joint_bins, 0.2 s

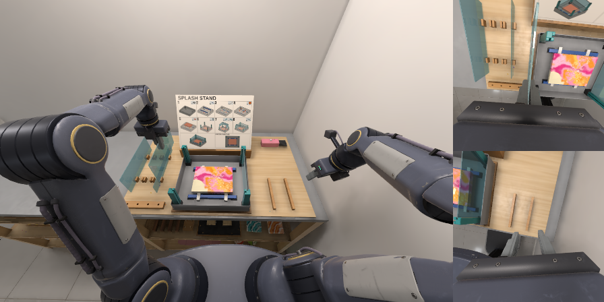R joints -104 14 -128 114 2 54 -41, 365 -329 261, 25 6 -97, 26 -97 0, 40. L joints -23 28 -35 78 -5 76 -8, 508 280 274, 0 0 -100, -2 -100 0, 2. Torso joints 578. Base. Head 0 47. Camera 52 0 731, 68 0 -73, 0 -100 0

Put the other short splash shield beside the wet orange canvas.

128 128 128 128 128 128 128 92 109 120 130 135 123 134 147 1 128 128 128 128 128 128
